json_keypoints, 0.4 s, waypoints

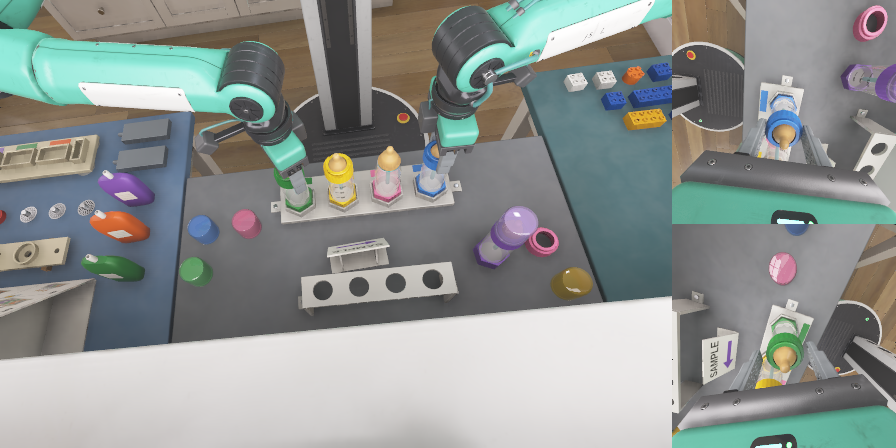R 451 -125 134, 0 0 -100, -88 -47 0, 65. L 454 138 138, 1 0 -100, 100 -3 1, 51. Base. Camera 792 -22 672, -39 -5 -92, 9 99 -9
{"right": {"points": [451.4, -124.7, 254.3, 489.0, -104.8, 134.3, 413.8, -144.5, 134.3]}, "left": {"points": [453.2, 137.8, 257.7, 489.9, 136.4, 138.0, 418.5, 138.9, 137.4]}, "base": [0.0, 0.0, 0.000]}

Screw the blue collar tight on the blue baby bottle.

{"right": {"points": [452.0, -124.2, 254.6, 465.4, -95.7, 134.6, 438.3, -152.7, 134.6]}, "left": {"points": [453.1, 137.8, 257.7, 486.4, 136.6, 138.0, 422.0, 138.9, 137.4]}, "base": [-0.2, 0.3, 0.000]}
